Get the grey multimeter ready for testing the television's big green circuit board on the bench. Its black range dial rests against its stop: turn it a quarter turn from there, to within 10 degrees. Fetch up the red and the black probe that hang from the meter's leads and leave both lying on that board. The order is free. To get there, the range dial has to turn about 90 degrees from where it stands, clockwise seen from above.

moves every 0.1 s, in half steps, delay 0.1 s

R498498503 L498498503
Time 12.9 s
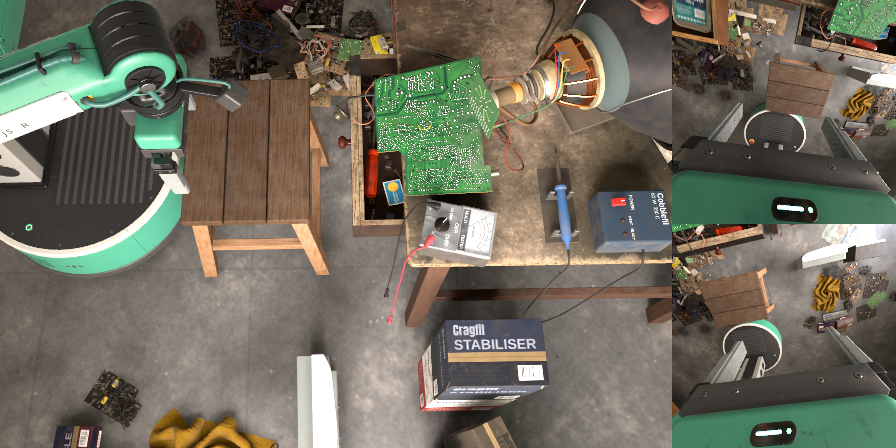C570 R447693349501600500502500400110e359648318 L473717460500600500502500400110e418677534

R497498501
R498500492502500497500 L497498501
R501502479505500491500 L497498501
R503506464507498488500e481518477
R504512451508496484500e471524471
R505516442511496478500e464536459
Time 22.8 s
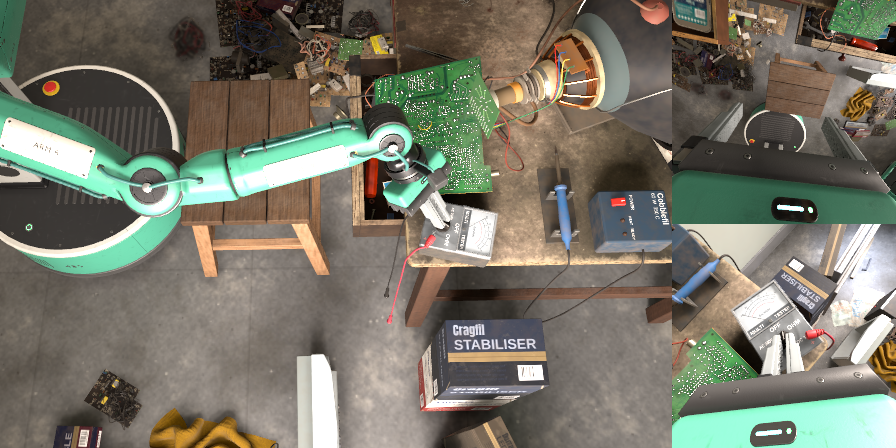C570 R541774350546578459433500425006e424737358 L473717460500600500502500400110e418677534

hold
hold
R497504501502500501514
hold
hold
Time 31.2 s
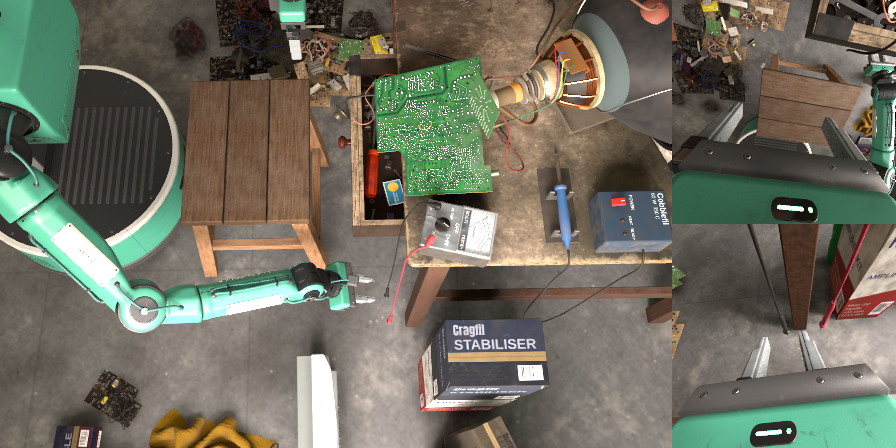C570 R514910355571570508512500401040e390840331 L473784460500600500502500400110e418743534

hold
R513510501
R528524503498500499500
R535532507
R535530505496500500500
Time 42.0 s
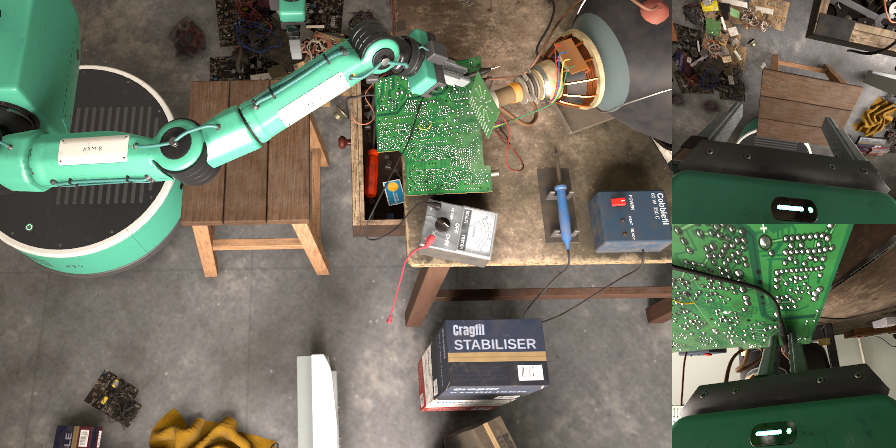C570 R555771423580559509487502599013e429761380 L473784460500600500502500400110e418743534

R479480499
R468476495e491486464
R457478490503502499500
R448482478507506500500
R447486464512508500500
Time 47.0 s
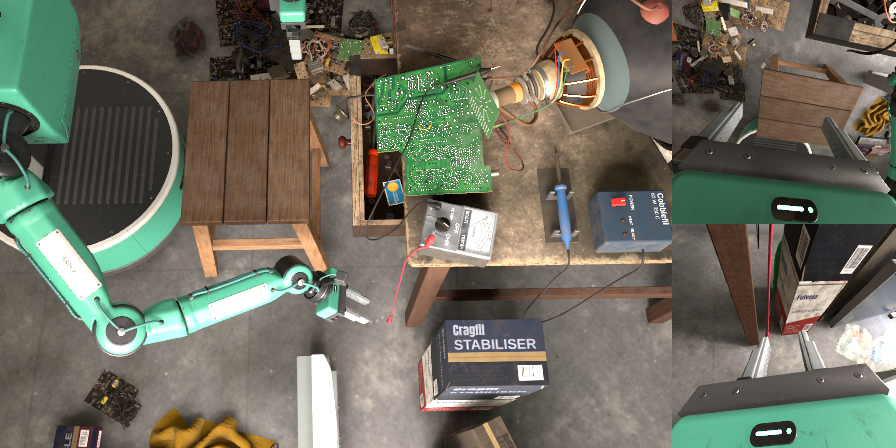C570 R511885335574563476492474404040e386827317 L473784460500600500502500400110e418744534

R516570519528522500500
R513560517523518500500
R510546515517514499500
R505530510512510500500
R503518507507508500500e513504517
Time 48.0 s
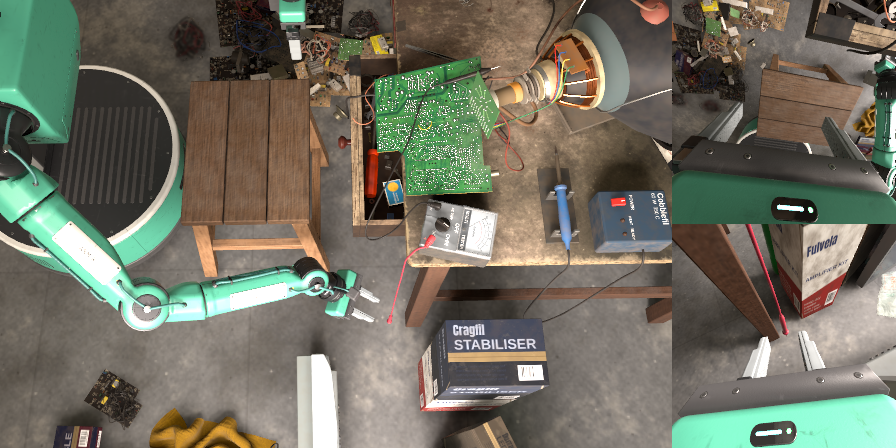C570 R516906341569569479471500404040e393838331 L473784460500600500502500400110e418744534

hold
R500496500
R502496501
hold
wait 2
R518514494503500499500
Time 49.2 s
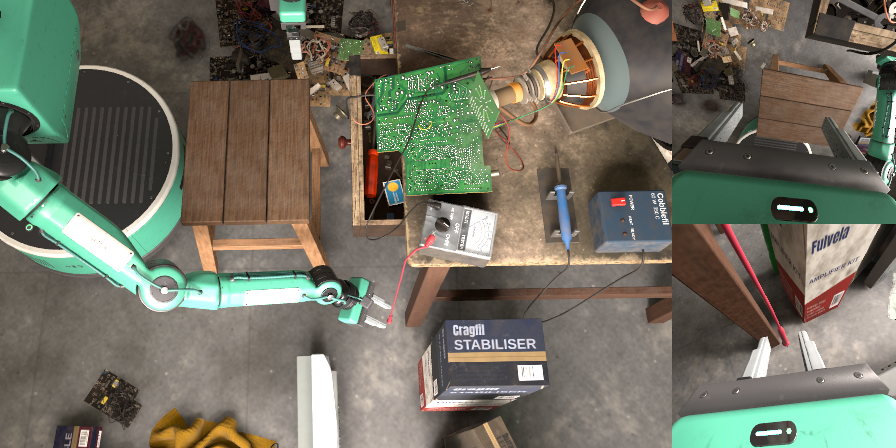C570 R525915338569569480471502404040e402838345 L473784460500600500502500400110e418744534

R505500499
hold
hold
R497496501500500500460
hold
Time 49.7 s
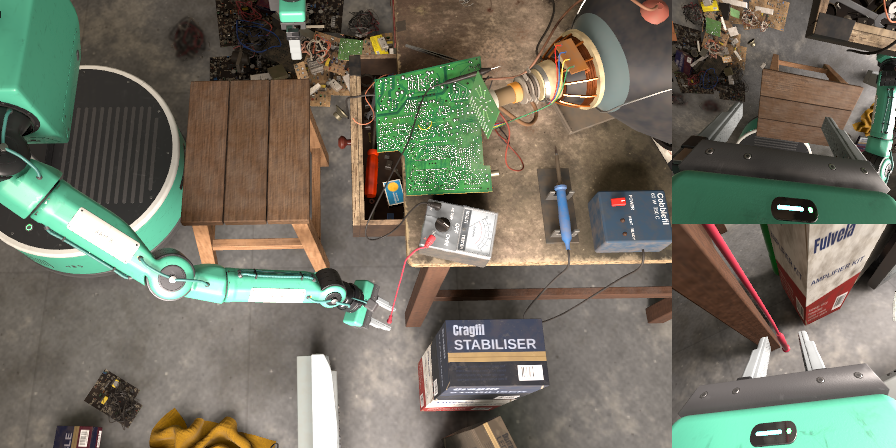C570 R526916337569569480471502404040e404838347 L473784460500600500502500400110e418744534

hold
R499498502
hold
hold
R497496501
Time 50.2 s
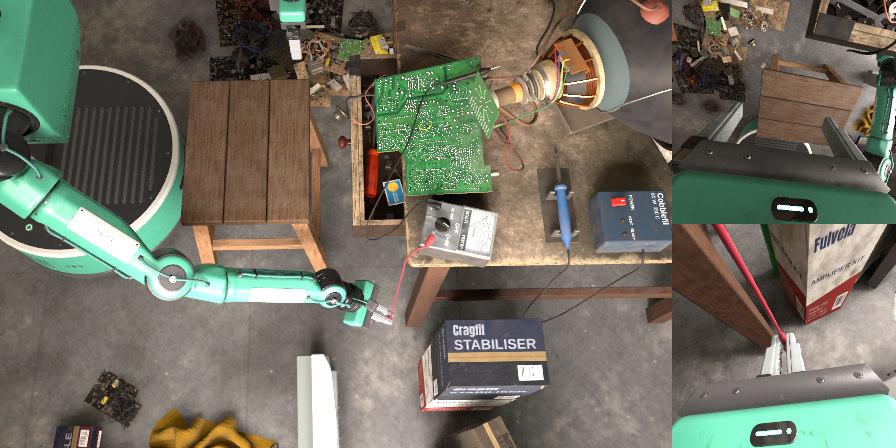C570 R526916337569569480471502404008e404838347 L473784460500600500502500400110e418744534

hold
hold
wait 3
R488482504
R475466506497498501500
R469452505495496501500
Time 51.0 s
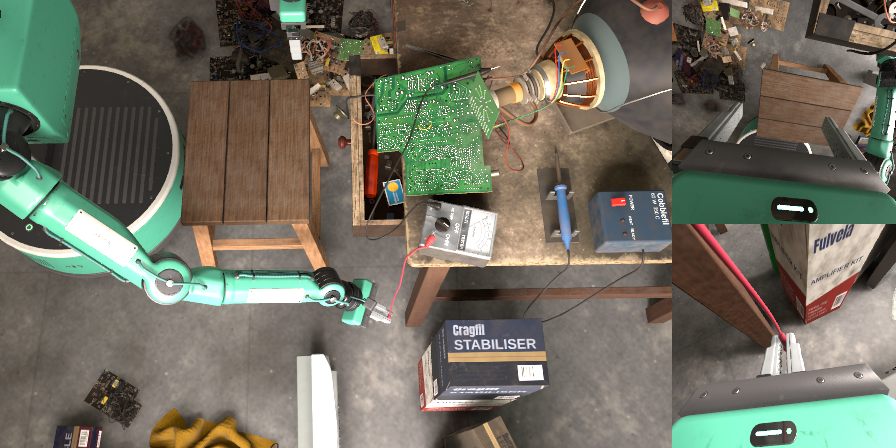C570 R524913338569569480471501404008e400838342 L473784460500600500502500400110e418744534

R467444504492494502500
R464432502485492502500
R462420501480490502500e472468439
R464414497476486504500
R469410493471482506500
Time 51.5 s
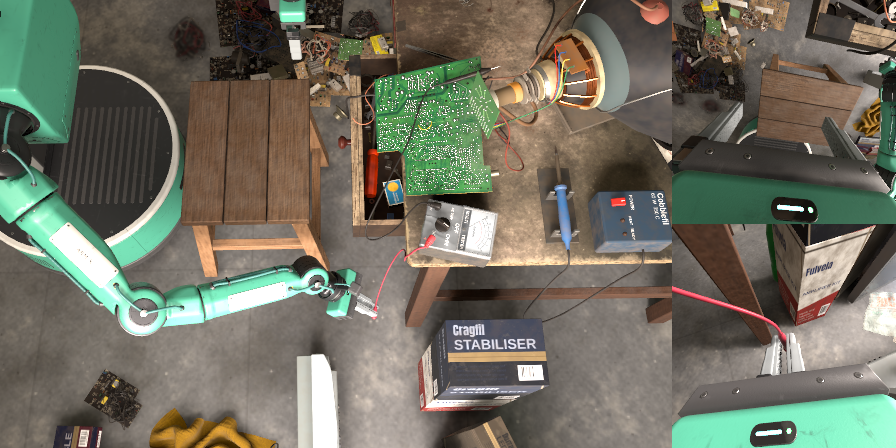C570 R514894338569568475480485403008e391832324 L473784460500600500502500400110e418743534

R473410491468482506500
R474410489468480506500
R476410490468480506500
R476410490466482505500
R476410490466482505500e491452469
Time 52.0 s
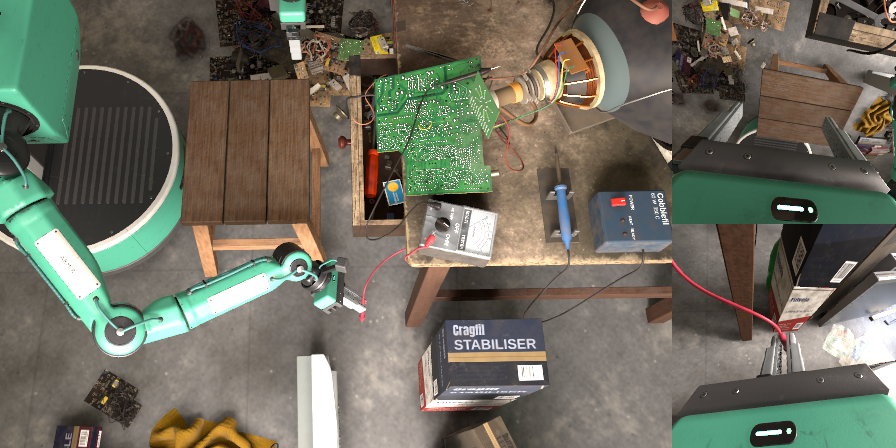C570 R507870336571563468498456410008e386820313 L473784460500600500502500400110e418744534

R476410490466480505500
R476408490468480506500
R475410492468482506500
R479410492466482505500
R484410492466482505500
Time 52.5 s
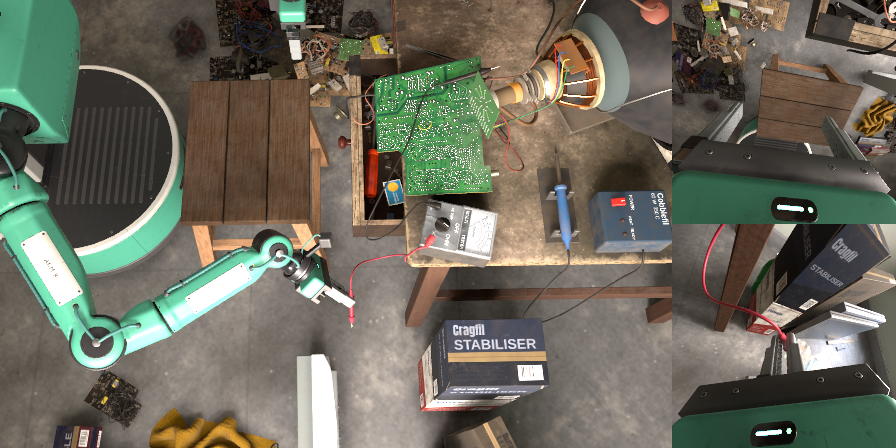C570 R501846333573556462517431429008e382808305 L473784460500600500502500400110e418744534

R489410491466482505500
R495410492467482504500e496462488
R502410492466482503500e501460491
R509412494466482503500e503468495
R513412494466482503500
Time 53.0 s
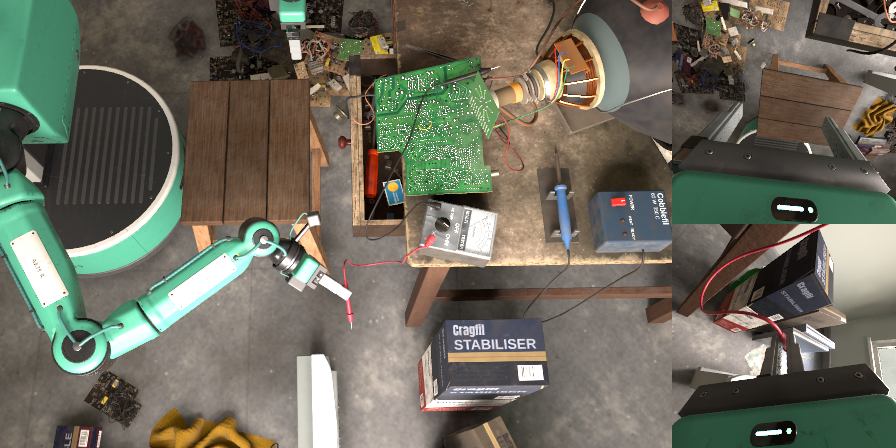C570 R500822331578547459530414459008e381798302 L473784460500600500502500400110e418744534

R516412496466482503500
R518410497467482501500
R518412497467480501500
R516412496466482503500
R516412496466482503500
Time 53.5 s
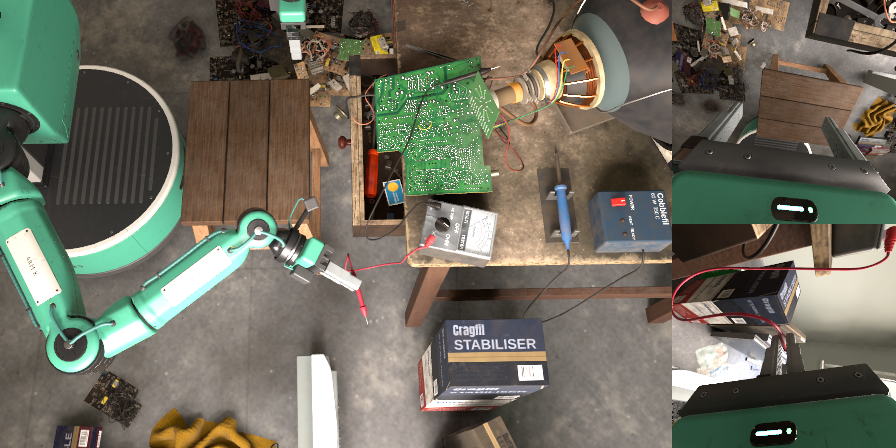C570 R505799329584536460537407493008e382791301 L473784460500600500502500400110e418744534

R517410499467482501500
R515412498467482501500e506464501
R519414500466482503500e506464501
R521412503466482503500
R528416515467480501500
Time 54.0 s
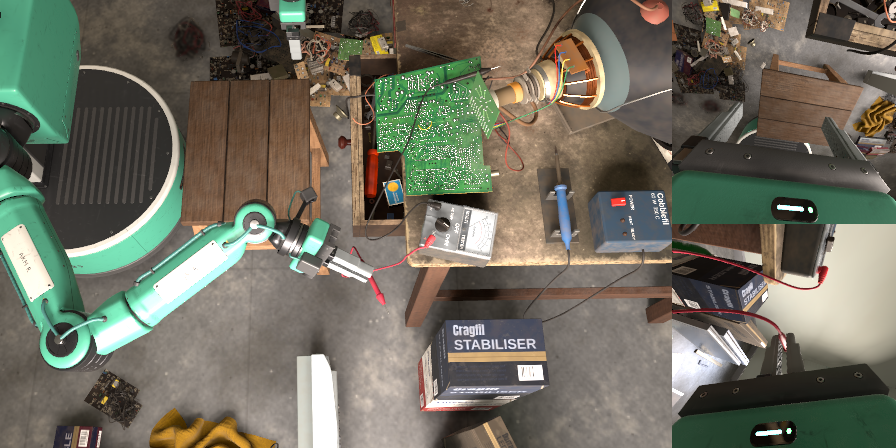C570 R510778328589527464538411526008e383783302 L473784460500600500502500400110e418744534

R534418521467480501500
R542422530467482501500
R548424541465482500500
R555426552465482500500
R556430557466482498500
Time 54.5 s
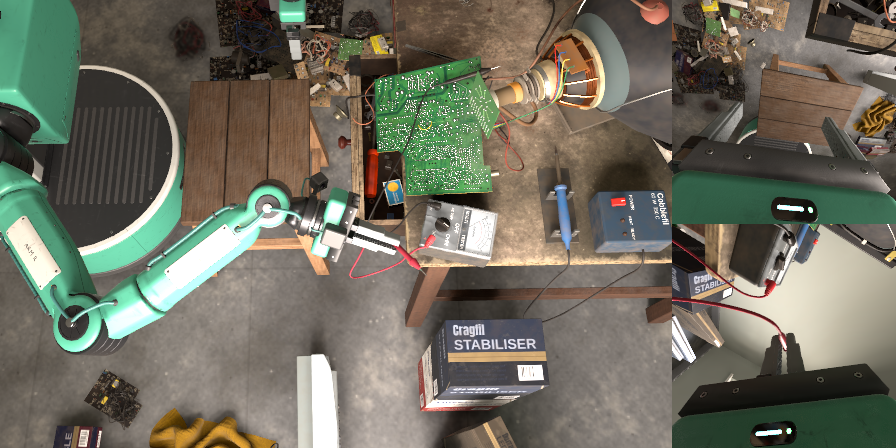C570 R523755338595518474530427561008e394774310 L473784460500600500502500400110e418744534

R552436564468480499500
R544442571468478499500
R531448580468478499500
R518456586468478499500e529466536
R506462595469478500500e523466532
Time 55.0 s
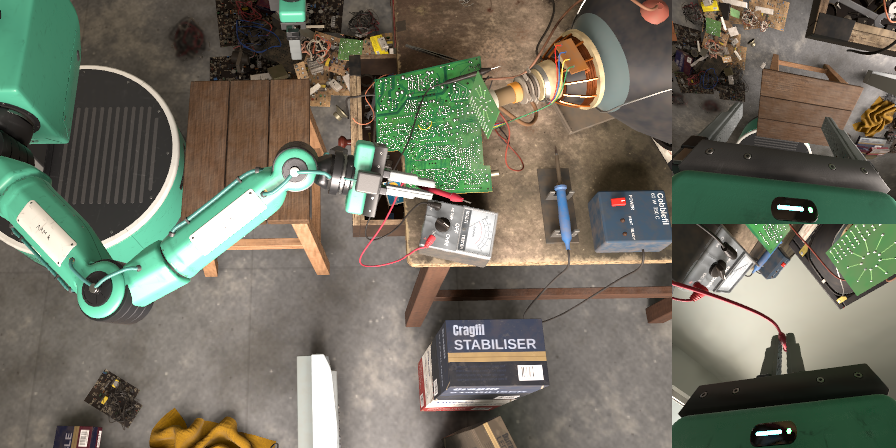C570 R534741358599512489515450585008e404765321 L473784460500600500502500400110e418744534

R496468600469478500500e519470530
R490476606469476500500
R487480607471474501500
R485480606471476501500
R489486603472478504500
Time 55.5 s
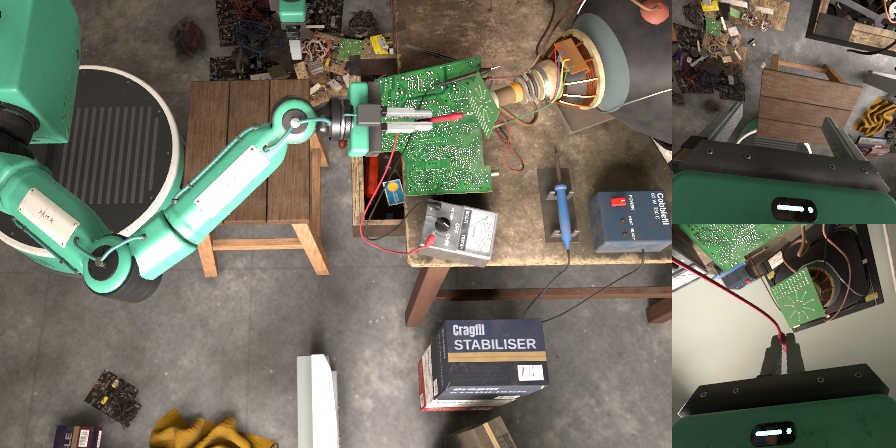C570 R532735386599513508495476597008e408757328 L473784460500600500502500400110e418744534

R495500593476482509500
R502516578481488512500
R509534562485494517500
R518548551487500522500
R526566539490508529500
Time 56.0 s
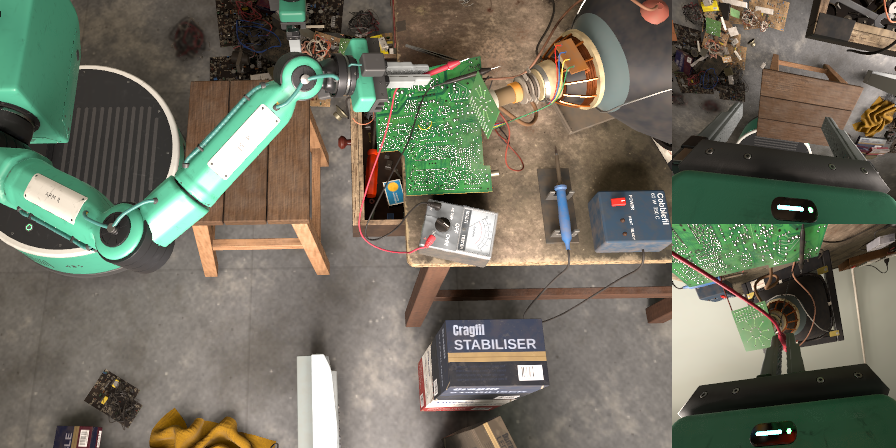C570 R535741405595528514488492599008e414752341 L473784460500600500502500400110e418744534

R529576529495512532500
R530578520496514530500e531506568
R528572515497514528500e529506569
R521556512497512524500
R514544511499510518500
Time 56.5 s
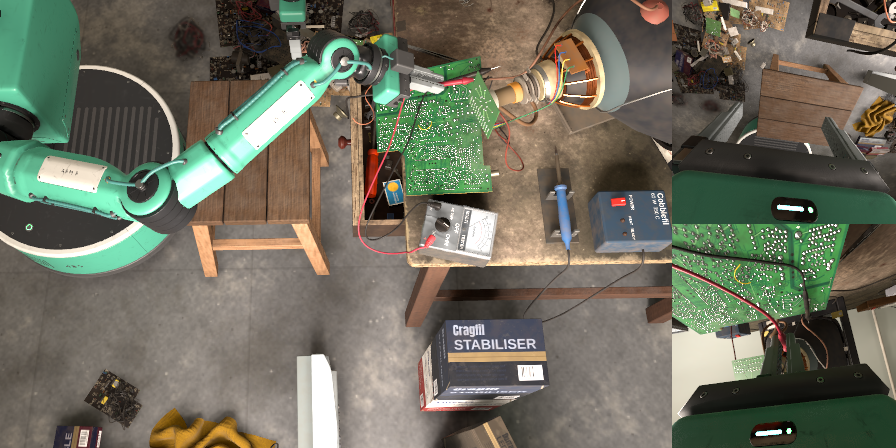C570 R543761411584553502501494600008e422752358 L473784460500600500502500400110e418743534

R510532506498506511500
R507520504499504509500
R502506501500502504500
hold
hold
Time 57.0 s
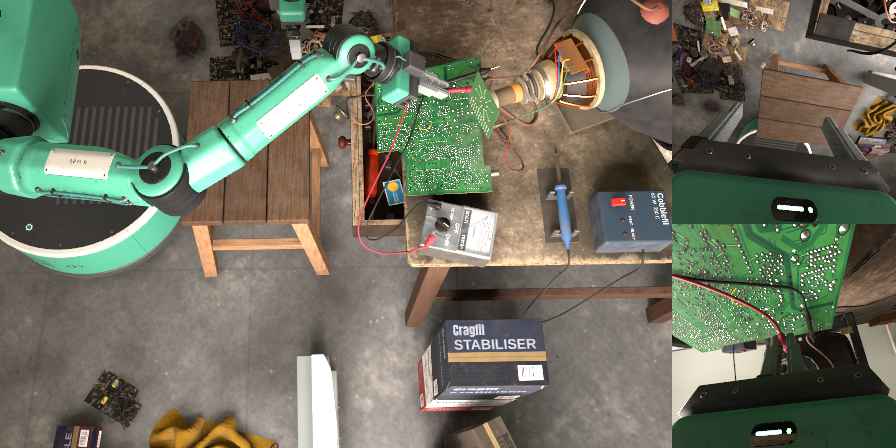C570 R545766412581559499505495600008e424754364 L473784460500600500502500400110e418743534

hold
hold
R516506500
R532514501
R538516502500502500500
R532508501
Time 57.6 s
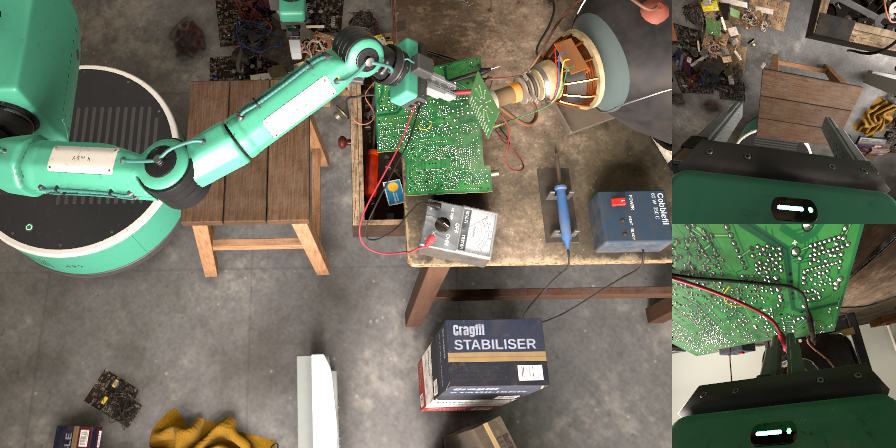C570 R551769412580560499505495600008e426756370 L473784460500600500502500400110e418743534

R522506502
R513508501
R507506500
R502504501
hold
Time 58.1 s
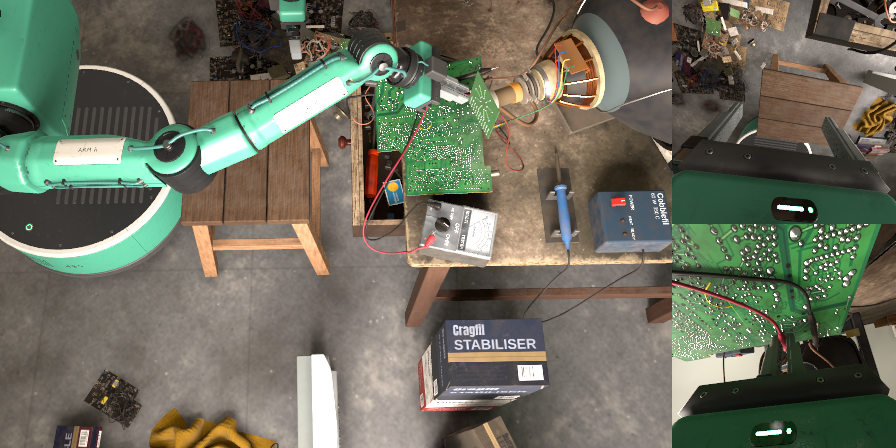C570 R555771412581559498506495600008e427758376 L473784460500600500502500400110e418743534

R499502502500500500510
R497502501499500502505
hold
hold
hold
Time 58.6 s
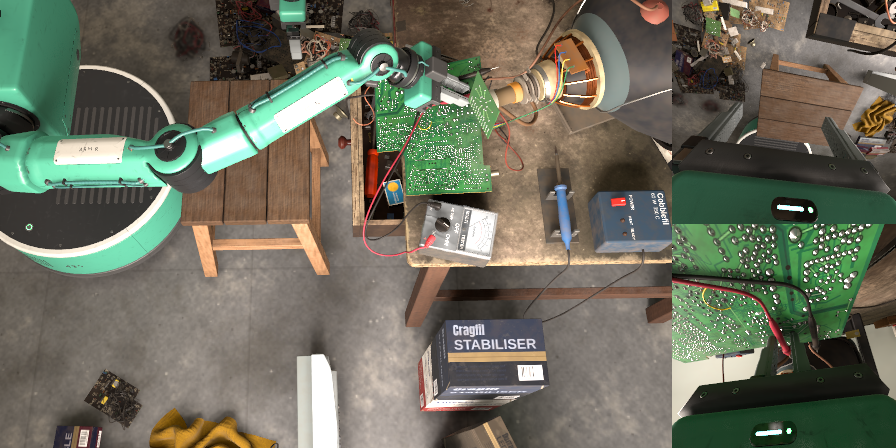C570 R555772413581559498506495600018e428758376 L473784460500600500502500400110e418743534

hold
hold
hold
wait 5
R496500500
hold
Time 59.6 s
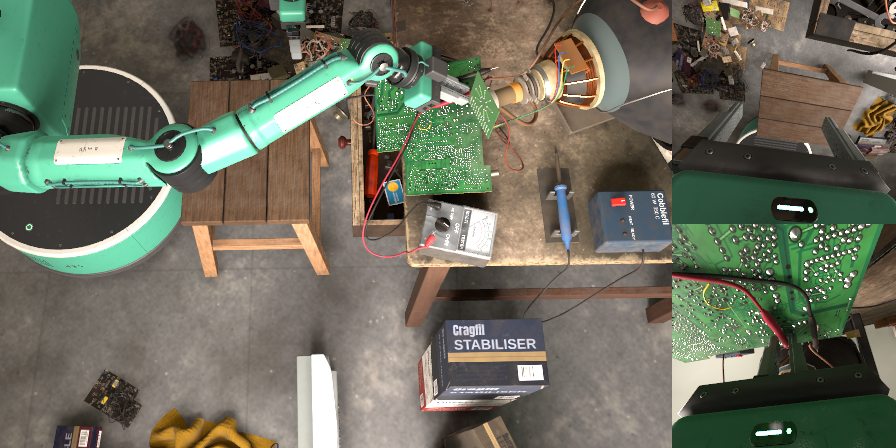C570 R555771413581559498506495600013e428758376 L473784460500600500502500400110e418743534

hold
hold
R497498501500500500494
R497498501500500500494
hold
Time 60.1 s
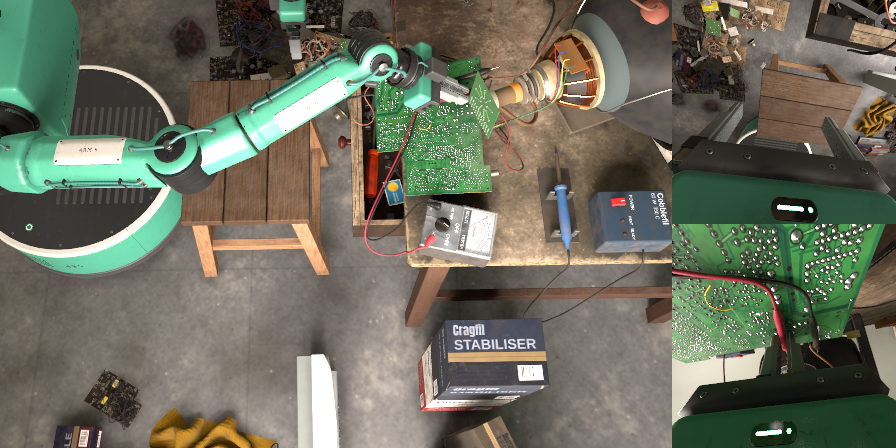C570 R555772412581559498506495600008e428758376 L473784460500600500502500400110e418743534

hold
hold
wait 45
R500496500
R507492500
R516486500
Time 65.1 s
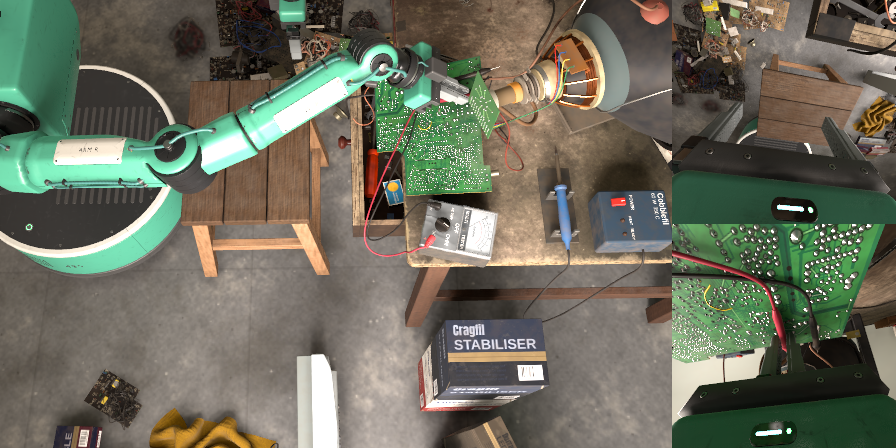C570 R555771412580559498506495600008e428758378 L473784460500600500502500400110e418743534

R522486499
R523486500
R516492500
R506498501
hold
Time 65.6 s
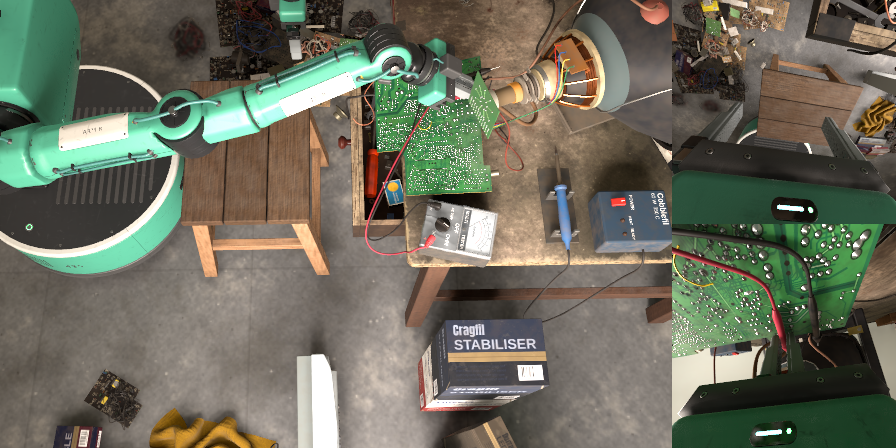C570 R561769413580560498506495600008e428758395 L473784460500600500502500400110e418743534

R494500499501500498504
R494500499
Re501506503
hold
hold
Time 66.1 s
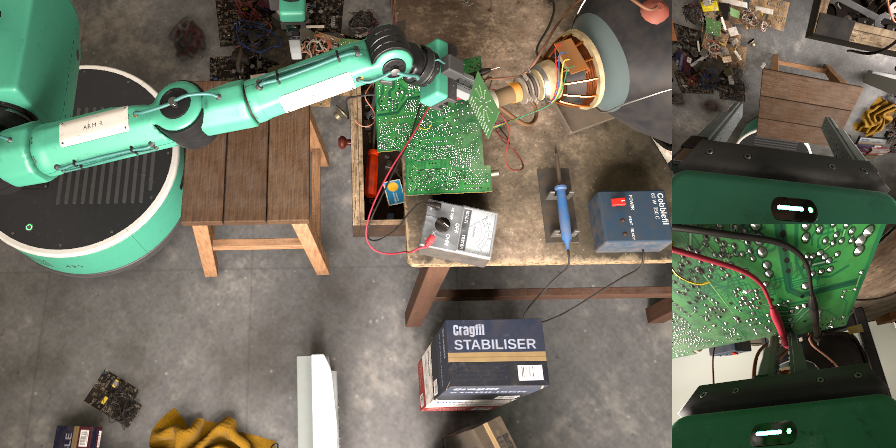C570 R562769412581559499505495600012e427758399 L473784460500600500502500400110e418744534

hold
L498498499
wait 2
R491498499
R484498500500500500506
R476490497
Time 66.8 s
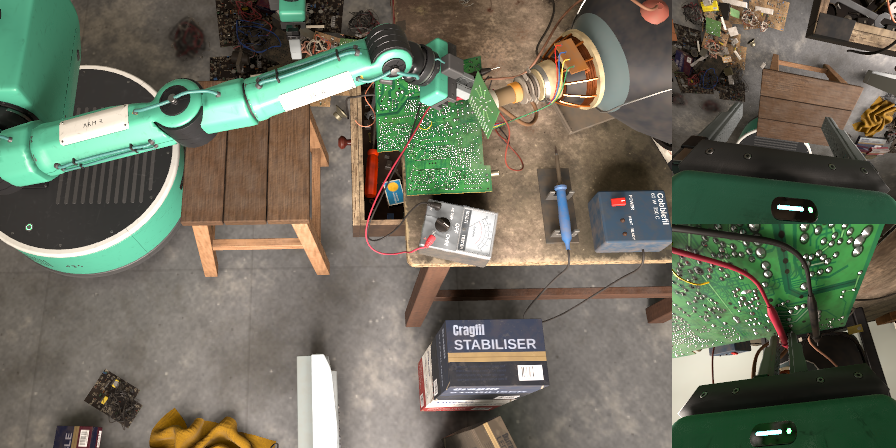C570 R561769413581559499506495600012e428758397 L473784460500600500502500400110e418744534

R467480496
R451474501
R434474500500500500532
R421466499
R418456500
